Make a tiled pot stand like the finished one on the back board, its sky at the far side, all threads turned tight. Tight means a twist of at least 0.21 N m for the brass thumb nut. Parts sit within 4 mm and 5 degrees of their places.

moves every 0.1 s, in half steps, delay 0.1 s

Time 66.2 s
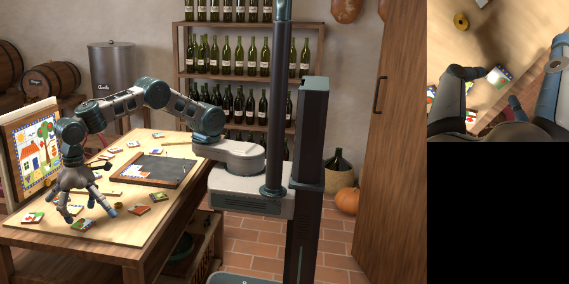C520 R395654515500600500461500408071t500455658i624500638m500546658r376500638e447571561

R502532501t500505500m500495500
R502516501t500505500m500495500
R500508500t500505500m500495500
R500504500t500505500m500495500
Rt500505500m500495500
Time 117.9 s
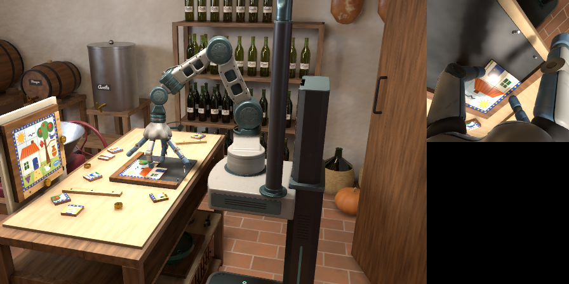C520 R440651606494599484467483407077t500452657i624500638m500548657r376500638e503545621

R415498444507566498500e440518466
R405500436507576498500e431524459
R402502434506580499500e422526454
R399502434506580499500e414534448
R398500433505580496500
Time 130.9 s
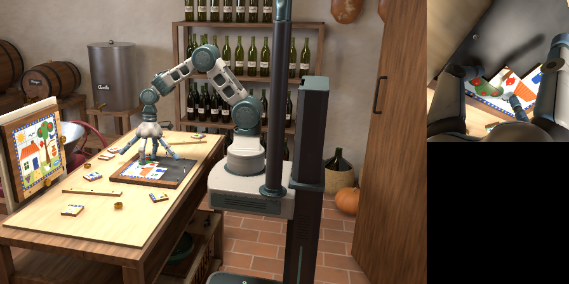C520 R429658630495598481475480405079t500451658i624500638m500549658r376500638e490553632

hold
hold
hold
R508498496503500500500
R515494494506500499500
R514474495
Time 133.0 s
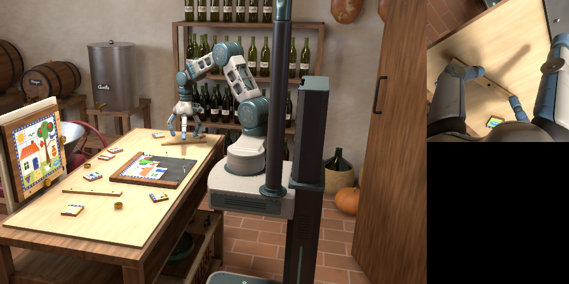C520 R464650692495600495400495501079t500451658i624500638m500549658r376500638e512552650

R553504605498560496500
R547506590498554496500
R536506568498540496500
R523506546500528497500
R512504524
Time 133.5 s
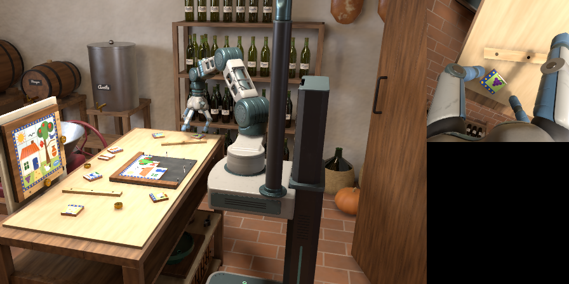C520 R477652718496600494413500550079t500451658i624500638m500549658r376500638e513560664

R504502508502504501500
hold
hold
hold
hold
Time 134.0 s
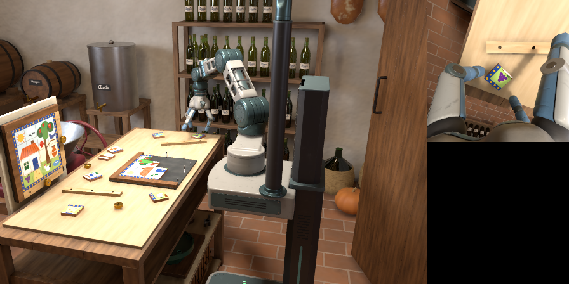C520 R479652721496600494417500556079t500451658i624500638m500549658r376500638e513561665

R498528499t500505500m500494500
R497554500500498500500e495524514
R497552500t500505500m500494500e496524512
R500532500t500506500m500494500e499516507
R501516498t500506500m500493500
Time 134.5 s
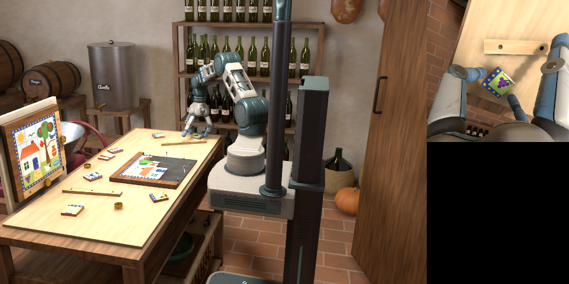C520 R478660721496600494416500555069t500456658i624500638m500544658r376500638e512565667

R500508500t500506500m500493500
Rt500506500m500493500
Rt500506500m500493500
Rt500506500m500493499
Rt500503499m500494498
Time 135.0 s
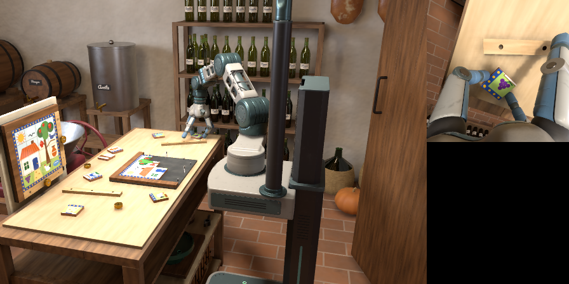C520 R479662721496600494416500555052t500465658i624500638m500536658r376500638e513566668

Rt500508497i498500502m500485495r504500504
Rt500514494i494500505m500477490r507500506
Rt500516494i493500506m500475490
Ri493500506m500475490r507500505
Ri493500505r507500505
Ri493500505r507500505
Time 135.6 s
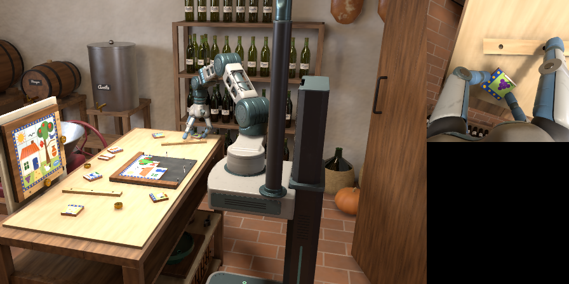C520 R478662721496600494416499555049t500466657i617500645m500534658r384500645e513566668

Rt500514495i503500497r494500495
Ri505500496
Ri506500495
Ri506500495r493500494
Ri506500495r493500494
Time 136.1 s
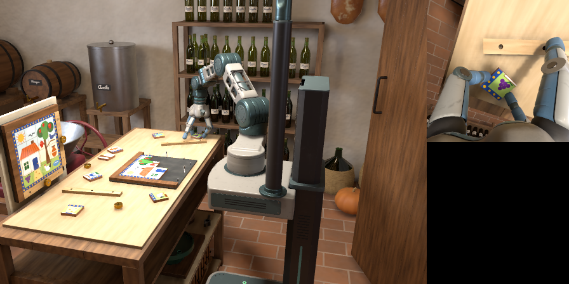C520 R478662721496600494416499555049t500466657i618500643m500534658r380500641e513566668

Ri506500494
Ri505500495
hold
hold
hold
R501480498
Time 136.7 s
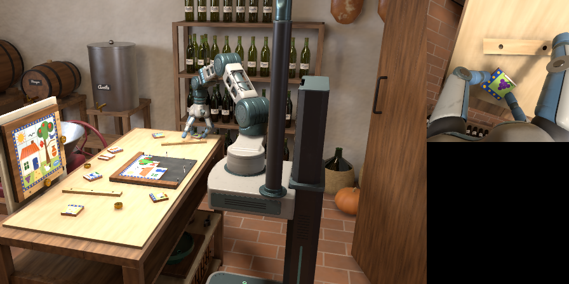C520 R478662721496600494416499555049t500466657i625500637m500534658r373500635e513566668

R501456496
R497440475500508500500
R491444447500516500500
R486464418498522499500
R480486398498528499500
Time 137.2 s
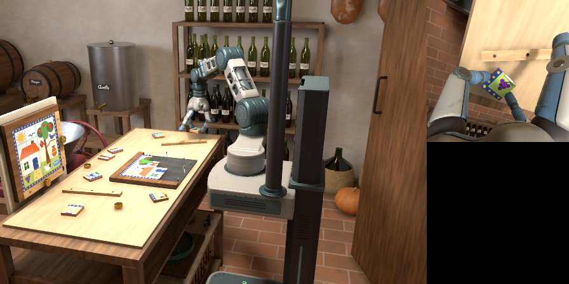C520 R477651713495600495421499561049t500466657i625500637m500534658r373500635e514558662

R479498387498534499500
R479498380500534500500
R479498377499534502500e517466432
R478500379497534500500e516472437
R479500380497534500500e513476441
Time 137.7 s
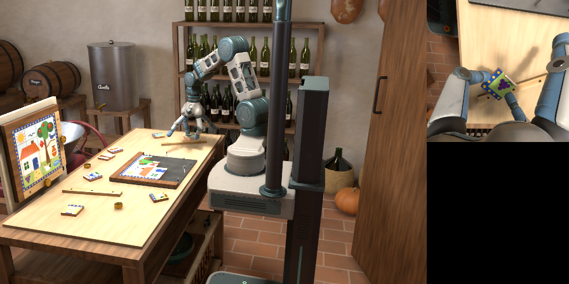C520 R472650683494600497443499582049t500466657i625500637m500534658r373500635e517546643

R478500379497534500500e513476444
R478498379497534500500e512480449
R478498379498534499500e511484453
R478500379498536499500
R478500379499536502500
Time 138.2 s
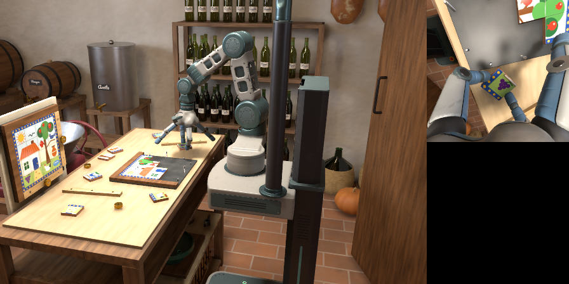C520 R466650650494600499473499596049t500466657i625500637m500534658r373500635e521540628

R477500380499534502500
R477500380497534500500
R478500379497534500500
R478500382498534499500
R479502390498532499500
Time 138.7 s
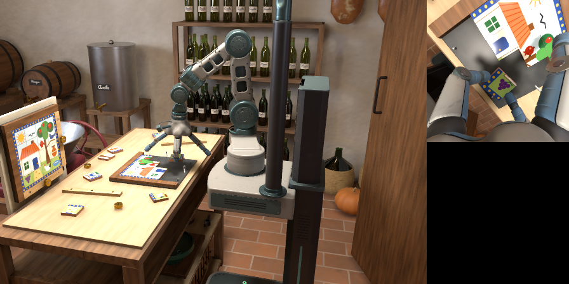C520 R460650618493600501505499600049t500466657i625500637m500534658r373500635e520538621

R482506402497528500500e468506480
R487506426497522500500
R494504449499514502500
R494502475499506502500
R498502493498502499500
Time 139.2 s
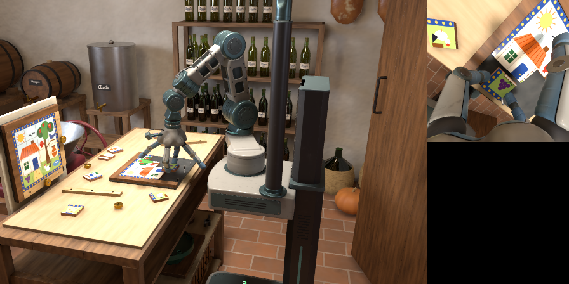C520 R456652598493600502525499597049t500466657i625500637m500534657r373500635e512539616

hold
hold
R500520500
R500538500
R500540500
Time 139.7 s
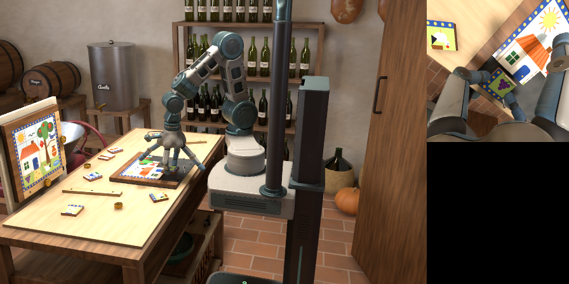C520 R456653598494600502525500597049t500466657i625500637m500534658r373500635e510540616

R500528500
R501516498
R500508500
R493502502
R489500504
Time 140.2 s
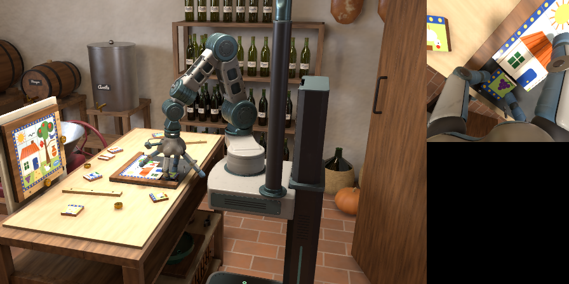C520 R456660598494600502525500597049t500466657i625500637m500534657r373500635e505541614

R490500503
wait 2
Rt500511496i501500499m500481493r499500499
Rt500504499m500494498r500500499
Rt500499500i501500500m500501500r501500500
Rt500497500i501500500m500503500r500500501
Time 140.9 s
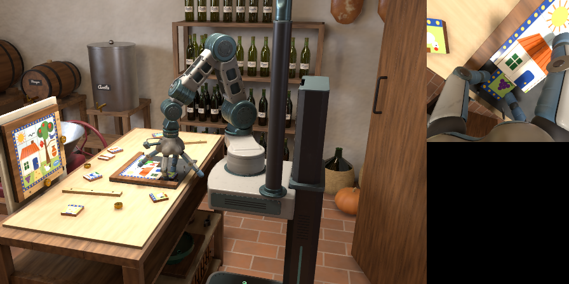C520 R455660598494600502525500597050t500466657i625500637m500535658r373500635e504541614

Rt500495500i499500500m500505500
Rt500486500i499500501m500514500r499500500
Rt500489500i499500501r502500502
Rm500508500
Rt500494501
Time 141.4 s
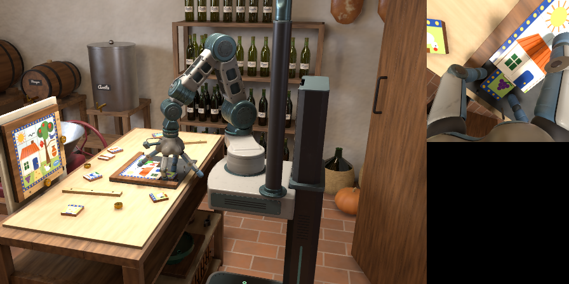C520 R455660599494600502526500597071t500456657i625500637m500546658r374500636e504541614

Rt500494501
Rt500493501
Rt500492501
R499500494497500500500t500492501
R501496496488500496500t500491501
R501492498476498492500
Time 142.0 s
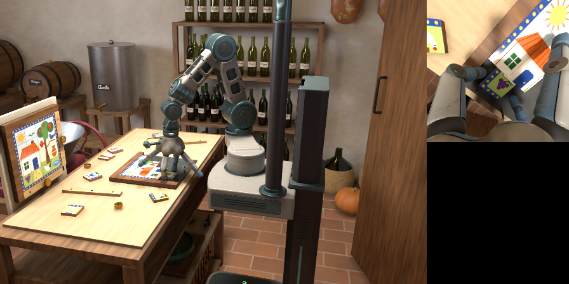C520 R455660599494600500526501597075t500455657i624500638m500549658r376500638e504541614

R500490497471498498500t500490501
R498490493473498502500
R496494482482500504500t500497500m500499500
R491498475t500504500
R491500470t500506500
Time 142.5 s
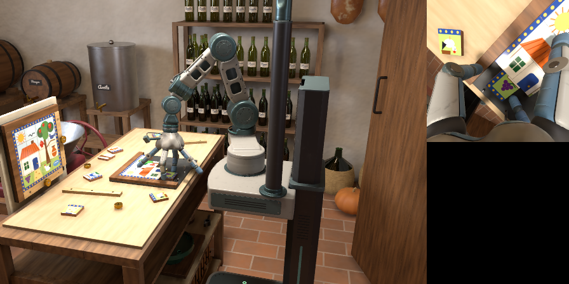C520 R454658596495598481525520595084t500446658i624500638m500549658r376500638e506541619

R491500470
R492500474m500498500
R494500478m500497499
R497500488
R499500494m500498500
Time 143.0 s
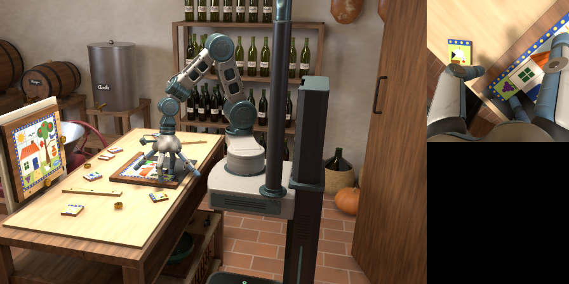C520 R452658589495598481525520595080t500451658i624500638m500550658r376500638e503542616

R500500497m500497500
hold
Rm500496500
Rm500495500
hold
R502500507503500500500m500494499
R503494515506500499500
R503474512m500495499
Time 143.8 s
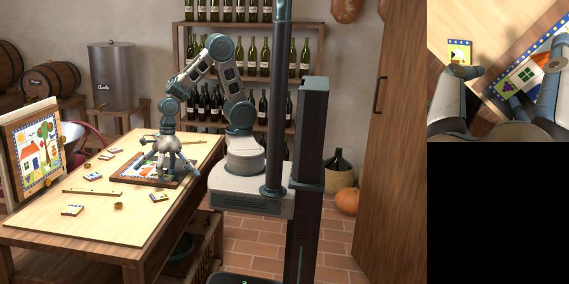C520 R452658590495598482525519595079t500451658i624500638m500550658r376500638e503542616

R498458506503500500500m500500501
R475464503503504500500m500502500
R446482504504512498500m500503500
R417496509506518499500m500502500
R396500510507522501500
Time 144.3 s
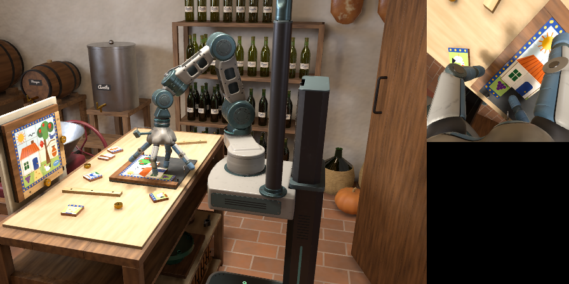C520 R447651592495599485529516595077t500451658i624500638m500547657r376500638e504541617

R385500511510524500500
R379500512510524500500e411528481
R377500511510526500500e409536480
R377500511509526502500
R377500511509526502500
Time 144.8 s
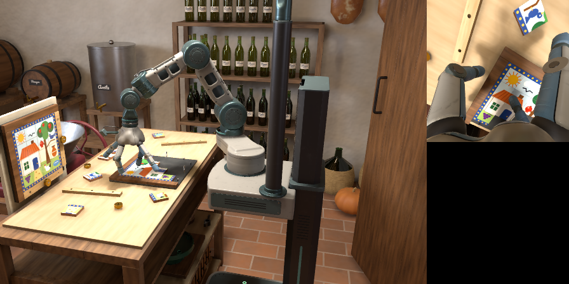C520 R417650595494600494549508587078t500451658i624500638m500548657r376500638e481547612

R377502511510526500500
R387504511510524500500
R401506509508520499500
R425506508507516501500
R448506505504512501500
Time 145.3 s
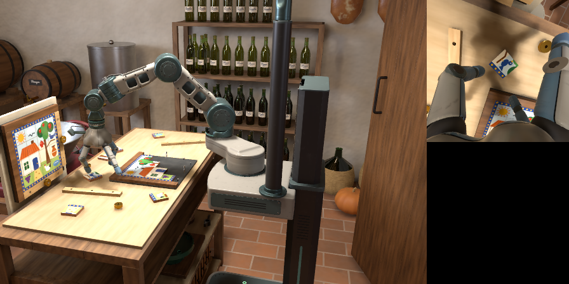C520 R385651598496600503568501574078t500451658i624500638m500548657r376500638e456558606

R473504502
hold
hold
hold
R500530503t500506499m500495500
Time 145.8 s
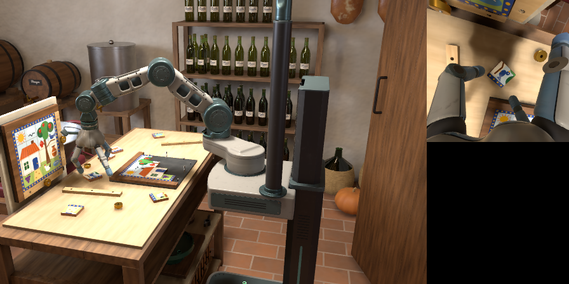C520 R380652599496600505570500571078t500451658i624500638m500548657r376500638e450562604

R500556503e492526504
R500554503t500506500m500495500
R502532501t500505500m500495500
R500516500t500505500m500495500
R500508500t500505500m500495500
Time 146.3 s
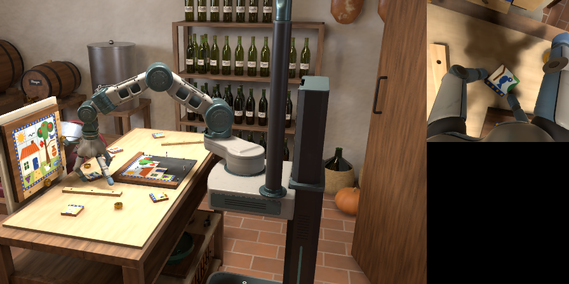C520 R380662599495600505570500571063t500459657i624500638m500542657r376500638e448566604

R500504500t500505500m500495500
Rt500505500m500495500
Rt500505500m500495500
Rt500505500m500495500
Rt500501500m500499500
Rt500505498i497500502m500490497r502500502
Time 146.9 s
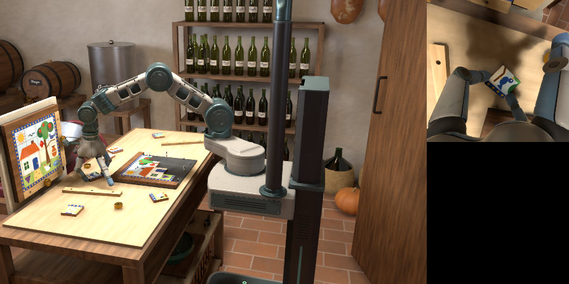C520 R380662599495600505570500571053t500466658i624500638m500538658r376500638e448566604

Rt500511495i493500506m500481493r507500506
Rt500515494m500475490
Ri493500505r507500506
Ri493500505m500477491r507500505
Rt500512496i505500495r497500497
Ri508500493r497500497
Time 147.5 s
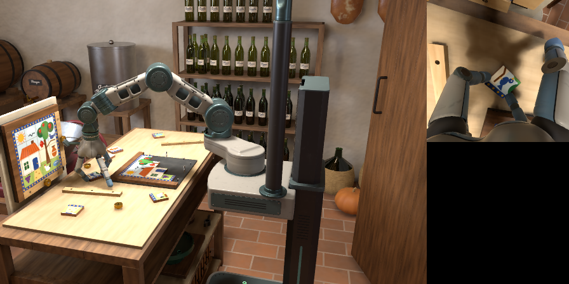C520 R380662599496600505570500571049t500468657i615500645m500536657r384500645e448567604

Rr495500495
Ri505500496r494500494
Rr493500493
Ri503500498r495500496
Ri502500498r497500498
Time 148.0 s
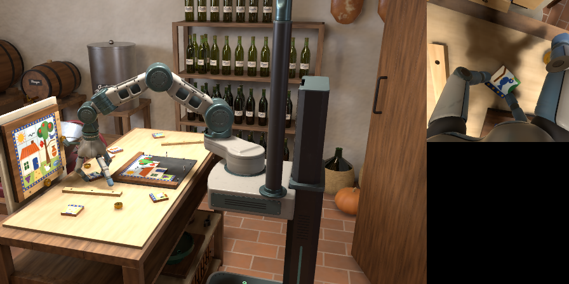C520 R380662599495600505570500571049t500468657i624500637m500536657r378500639e448567604

hold
hold
hold
R500480500
R503456502500498500500
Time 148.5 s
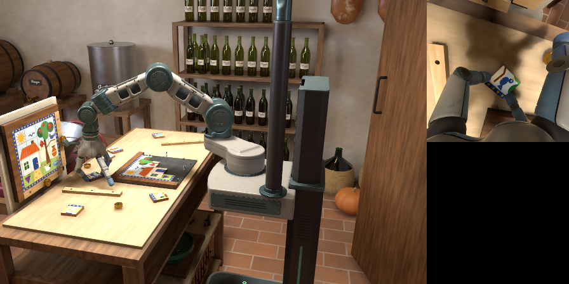C520 R380662599496600505570500571049t500468657i625500636m500536657r375500637e448567604

R522440514502480501500
R547444531500458500500
R573464549500432500500
R590486563500414500500
R601498569498404499500
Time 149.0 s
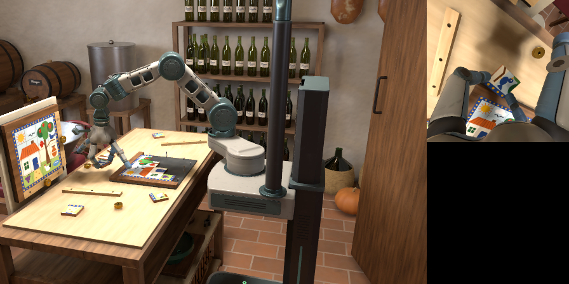C520 R392651607493600503539500592049t500467657i625500637m500536657r375500637e459557610

R607500571500400497500
R609500572500400497500
R609498572500398497500
R607498574498398499500e588486543
R606500572500400500500
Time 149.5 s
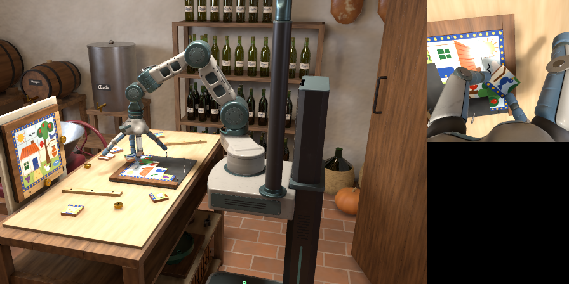C520 R420650626494600497449500586049t500467657i625500637m500536657r375500637e483548622

R598504566501408498500
R583506557500418497500
R562508544500438497500
R545506530501458498500
R522504514501478498500
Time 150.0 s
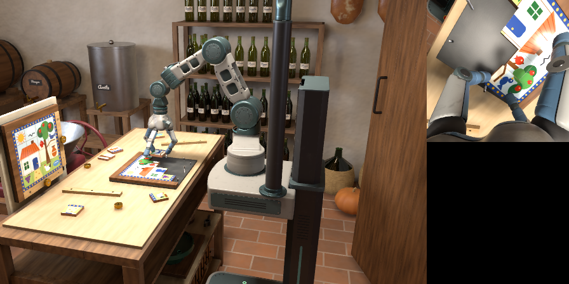C520 R442652641497600493405500531049t500467657i625500637m500536657r375500637e501546630

R506500505
hold
hold
R500520500
R500540500
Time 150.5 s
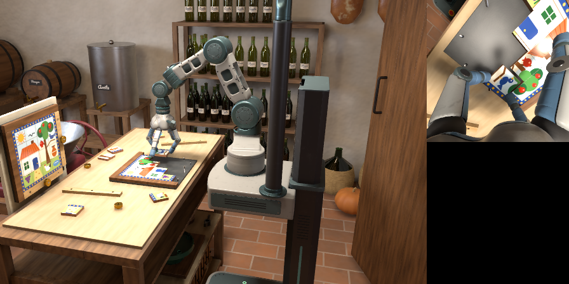C520 R444652642498600493403500525049t500467657i625500637m500536657r375500637e502546630

R500540500
R498528499
R501516498
R501508498
R499502494
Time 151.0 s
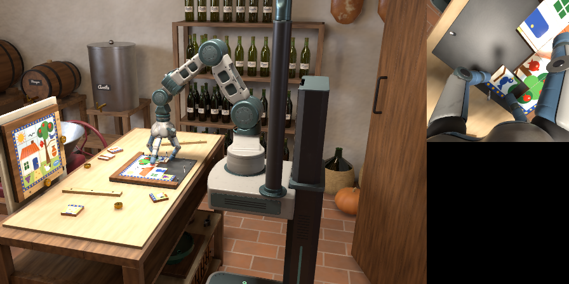C520 R444660642499600493403500525049t500467657i625500637m500536657r375500637e498548631

R497500490
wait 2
Rt500509497i501500499m500483494r499500499
Rt500503499i501500500m500494498
R500498497t500499500i499500500m500501500r501500500
R498498496502500501500t500497500i499500501m500503500r501500500
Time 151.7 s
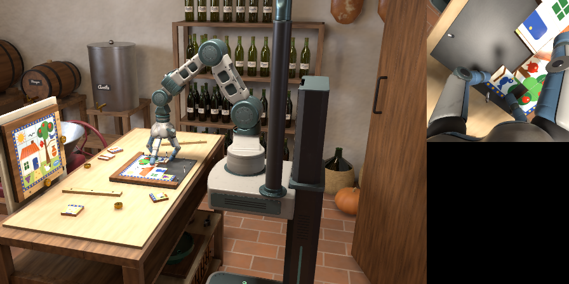C520 R444660641498600493403500525051t500467657i626500636m500536657r374500636e497548631

R499496489510500510500t500495500m500505500
R498492483519500518500t500485500m500513500r499500500
R500488487517500524500t500484500m500510500
R494488498510500523500t500491500i499500501m500506500r500500501
R484494505503502515500t500499500r501500500
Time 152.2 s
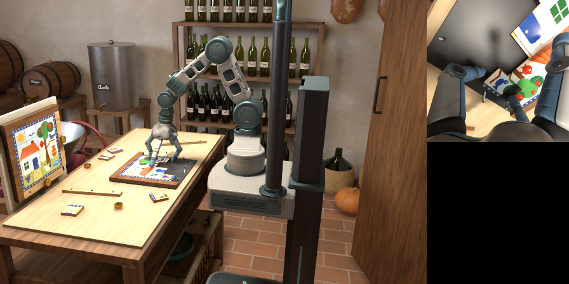C520 R443659638485599504404485524078t500450657i625500637m500548657r375500638e503545626

R472498506501500506500
R465500506
R467500507
R474500508
R479500504t500501500
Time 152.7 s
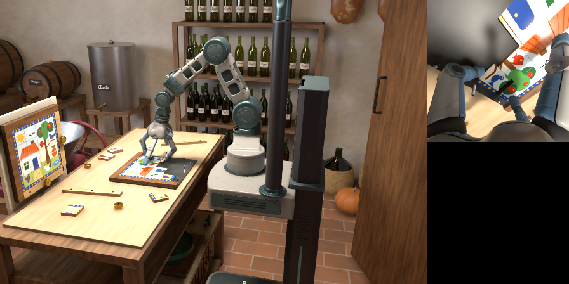C520 R435658640481598505405481524078t500451657i624500638m500548657r376500638e501546627

R488500503
hold
R497500500
Rt500502500
hold
Rt500503500
R500500500
R507498498500500497500
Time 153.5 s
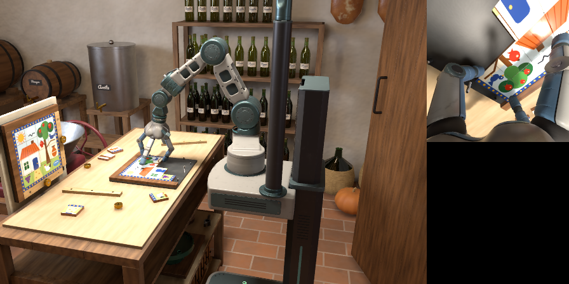C520 R433658641481598505405480524079t500450658i624500638m500548657r376500638e499546627

R514494495499500494500t500503500
R512476497
R503458500500498497500t500499500
R478464506500486497500
R449482511498470496500e467516513
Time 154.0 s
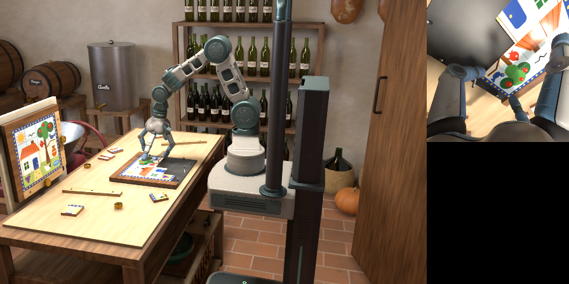C520 R435652640484599504404483523077t500452658i624500638m500548657r376500638e502544626

R420496519498454493500e434534522
R402498522500440490500
R389500525502432491500
R382502525503430492500
R384502526503430492500
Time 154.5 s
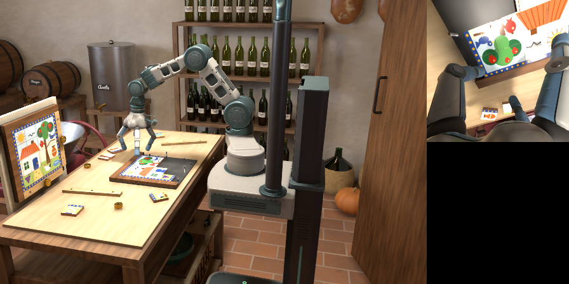C520 R411650645491600497404491473077t500452658i624500638m500548657r376500638e483553631

R385502524506430492500
R393504520508436493500
R405506517508444496500
R429506513506458499500
R450506509506472499500
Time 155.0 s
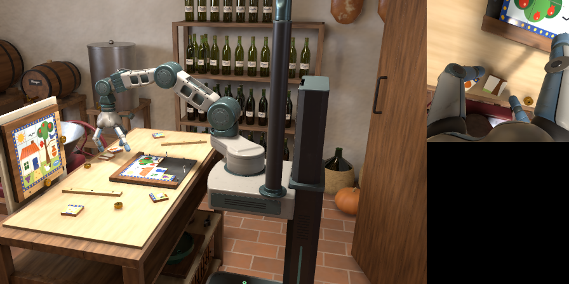C520 R384651651500600498435498424077t500452658i624500638m500548657r376500638e454570633

R474504505504486501500
hold
R499498502502500501500
R502498501
hold
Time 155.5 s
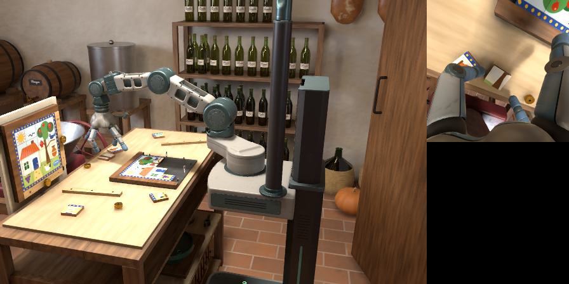C520 R379652652500600500443500418077t500452658i624500638m500548657r376500638e447575632

R500504500t500505500m500496500
R499530502e498516503
R497554500t500505500m500496500e494528505
R499552502t500505500m500496500
R500532500t500505500m500496500
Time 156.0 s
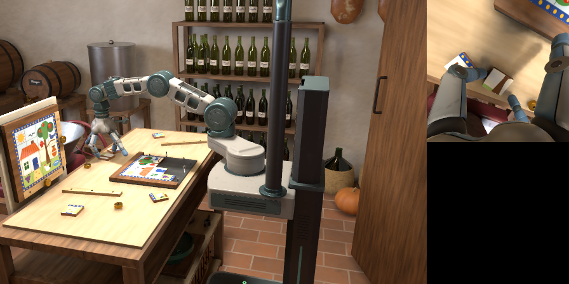C520 R379660652500600500442500418068t500457658i624500638m500544657r376500638e447578632

R500516500t500505500m500496500
R498508499t500505500m500496500
Rt500505500m500496500
R498504499t500505500m500496500
Rt500505500m500496501
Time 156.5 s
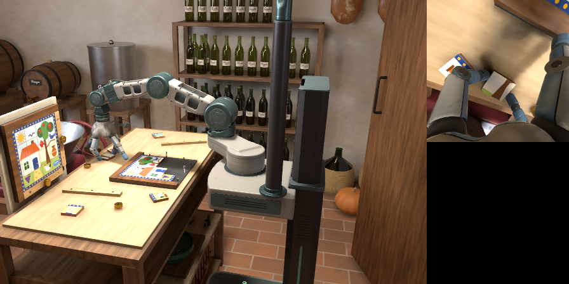C520 R379662652500600501442501418055t500464658i624500638m500538657r376500638e446580632

Rt500501500m500501500
Rt500506498i498500502m500492498r501500501
Rt500512495i496500504m500483494r505500504
Rt500516494i493500506m500476491r507500506
R500504500i493500505r507500506
Ri493500505r507500505
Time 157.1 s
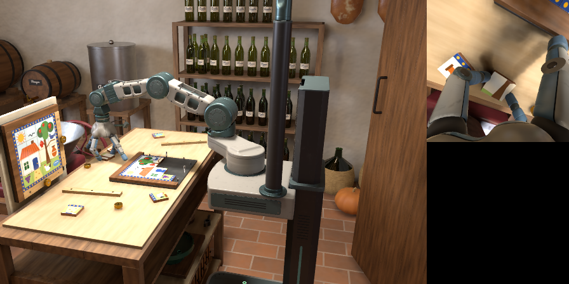C520 R379663652500600500443500418050t500467657i619500642m500536657r381500642e446580632

Ri493500505r507500505
Rt500513496i507500494r497500497
Ri508500493r494500495
Rr493500495
Ri506500494r493500494
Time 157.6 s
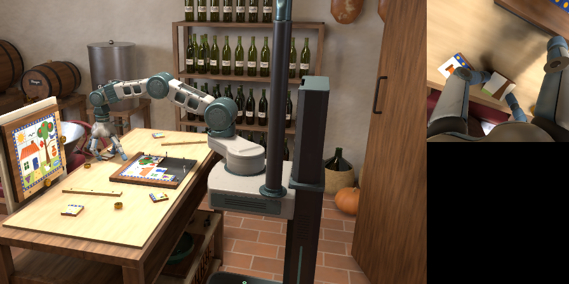C520 R379663652500600500443500418050t500467657i620500641m500536657r382500643e446580632

Ri504500497
Ri503500498
Rr497500497
hold
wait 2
R500480500
